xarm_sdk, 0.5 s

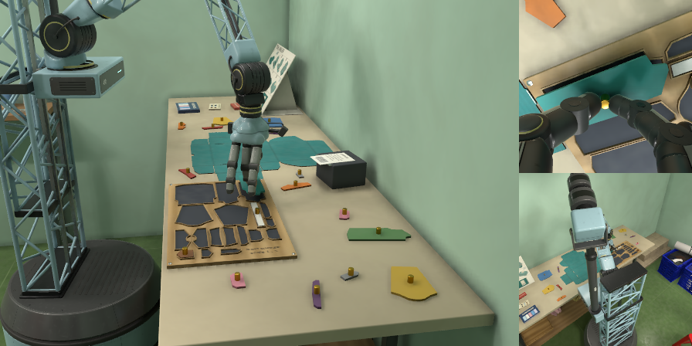R 648 -372 50, 0 0 -100, -29 -96 0, 7, tips 0 -17 175, 30 95 176, 0 13 178, -30 95 176. Base. Camera 649 -1738 582, 2 93 -36, 100 -2 0
arm.set_servo_cartesian([648.4, -371.7, 50.0, 179.7, 0.1, -16.8])
arm.set_gripper_position(36)
arm.move_thumb(0.0, -16.5, 175.4)
arm.move_index(30.3, 95.1, 176.0)
arm.move_middle(0.0, 13.3, 177.8)
arm.move_ring(-30.3, 95.0, 176.0)
base.move(0.0, 0.0, 0.0)

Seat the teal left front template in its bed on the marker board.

arm.set_servo_cartesian([648.2, -372.8, 36.3, 179.8, 0.1, -17.3])
arm.set_gripper_position(0)
arm.move_thumb(0.0, -7.7, 172.3)
arm.move_index(30.3, 94.9, 176.1)
arm.move_middle(0.0, -1.2, 171.5)
arm.move_ring(-30.3, 94.6, 176.2)
base.move(0.1, 0.0, 0.0)
